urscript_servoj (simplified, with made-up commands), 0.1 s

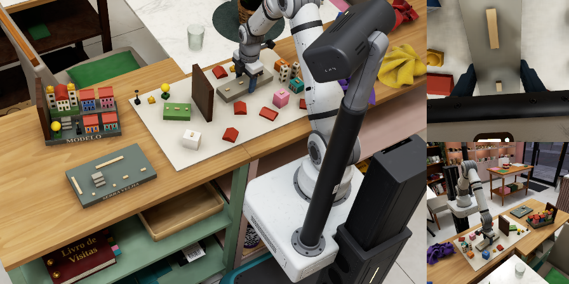R joints 9 43 106 0 32 75, 581 -77 31, 0 0 -100, -99 -10 0, 62. Torso joints 530. Base. Camera -591 812 1437, 54 -36 -76, -50 -86 5
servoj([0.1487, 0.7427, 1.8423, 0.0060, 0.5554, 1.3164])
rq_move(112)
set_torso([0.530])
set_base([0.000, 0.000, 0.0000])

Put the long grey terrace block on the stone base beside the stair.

servoj([0.1485, 0.6709, 1.8414, 0.0054, 0.6280, 1.3178])
rq_move(135)
set_base([0.000, 0.000, 0.0001])
